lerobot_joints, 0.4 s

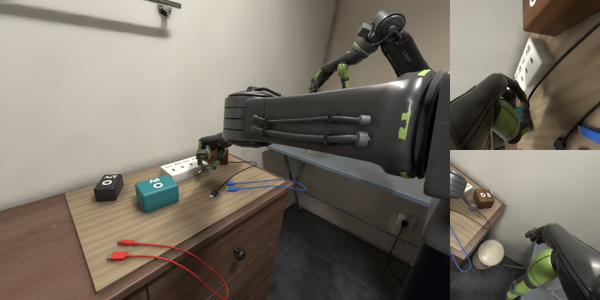R joints 70 67 -32 124 -105 103 -135, 413 -304 314, 0 0 -100, 100 0 0, 96, tips 15 -12 123, 21 106 124, 4 106 125, -13 107 122, -28 104 102. L joints 79 -6 -100 48 -141 95 -122, 606 73 64, -14 61 -78, -98 -22 0, 0, tips 17 -35 106, 20 -54 109, 6 -45 62, -10 -43 55, -22 -42 51. Torso joints 403. Base. Camera 125 431 378, 67 -64 -38, -67 -74 5
{"right_j1.pos": 70.0, "right_j2.pos": 66.7, "right_j3.pos": -31.9, "right_j4.pos": 124.4, "right_j5.pos": -104.5, "right_j6.pos": 103.5, "right_j7.pos": -134.7, "right_grip.pos": 100, "right_thumb_x.pos": 15.0, "right_thumb_y.pos": -12.0, "right_thumb_z.pos": 123.1, "right_index_x.pos": 21.1, "right_index_y.pos": 105.6, "right_index_z.pos": 124.2, "right_middle_x.pos": 4.0, "right_middle_y.pos": 106.3, "right_middle_z.pos": 125.3, "right_ring_x.pos": -12.5, "right_ring_y.pos": 106.7, "right_ring_z.pos": 121.6, "right_little_x.pos": -28.1, "right_little_y.pos": 104.3, "right_little_z.pos": 102.2, "left_j1.pos": 79.0, "left_j2.pos": -6.0, "left_j3.pos": -99.8, "left_j4.pos": 47.8, "left_j5.pos": -141.1, "left_j6.pos": 94.5, "left_j7.pos": -121.7, "left_grip.pos": 0, "left_thumb_x.pos": 17.4, "left_thumb_y.pos": -34.6, "left_thumb_z.pos": 106.5, "left_index_x.pos": 20.2, "left_index_y.pos": -54.1, "left_index_z.pos": 108.7, "left_middle_x.pos": 6.4, "left_middle_y.pos": -44.8, "left_middle_z.pos": 62.5, "left_ring_x.pos": -9.9, "left_ring_y.pos": -43.1, "left_ring_z.pos": 55.5, "left_little_x.pos": -21.7, "left_little_y.pos": -41.7, "left_little_z.pos": 51.0, "t1.pos": 402.8, "forward.pos": 0.0, "left.pos": 0.0, "turn_left.pos": 0.0}

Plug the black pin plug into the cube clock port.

{"right_j1.pos": 70.1, "right_j2.pos": 66.7, "right_j3.pos": -31.9, "right_j4.pos": 124.3, "right_j5.pos": -104.4, "right_j6.pos": 103.6, "right_j7.pos": -134.7, "right_grip.pos": 100, "right_thumb_x.pos": 14.9, "right_thumb_y.pos": -12.0, "right_thumb_z.pos": 123.1, "right_index_x.pos": 21.1, "right_index_y.pos": 105.6, "right_index_z.pos": 124.3, "right_middle_x.pos": 3.9, "right_middle_y.pos": 106.3, "right_middle_z.pos": 125.3, "right_ring_x.pos": -12.6, "right_ring_y.pos": 106.7, "right_ring_z.pos": 121.6, "right_little_x.pos": -28.2, "right_little_y.pos": 104.3, "right_little_z.pos": 102.2, "left_j1.pos": 80.2, "left_j2.pos": -1.8, "left_j3.pos": -90.9, "left_j4.pos": 52.3, "left_j5.pos": -139.6, "left_j6.pos": 87.1, "left_j7.pos": -116.7, "left_grip.pos": 0, "left_thumb_x.pos": 18.4, "left_thumb_y.pos": -45.5, "left_thumb_z.pos": 99.9, "left_index_x.pos": 21.0, "left_index_y.pos": -42.0, "left_index_z.pos": 99.8, "left_middle_x.pos": 6.4, "left_middle_y.pos": -44.9, "left_middle_z.pos": 62.5, "left_ring_x.pos": -10.0, "left_ring_y.pos": -43.4, "left_ring_z.pos": 55.2, "left_little_x.pos": -21.1, "left_little_y.pos": -41.3, "left_little_z.pos": 51.3, "t1.pos": 402.1, "forward.pos": -0.1, "left.pos": 0.1, "turn_left.pos": 0.0}
